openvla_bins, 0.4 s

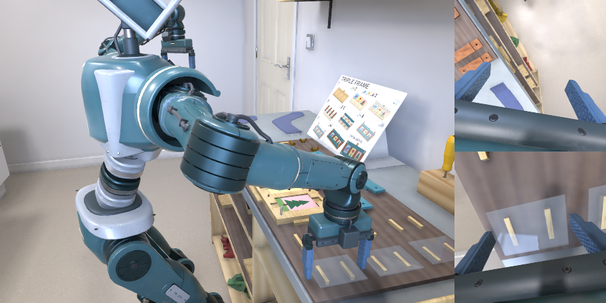R 222 236 703, 3 93 36, 98 -10 19, 110. L -181 -296 1287, 3 94 35, -87 -15 47, 110. Base. Camera 515, -2 -93 -36

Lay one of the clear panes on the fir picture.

128 128 128 128 128 128 216 128 128 128 128 128 128 255 128 128 128
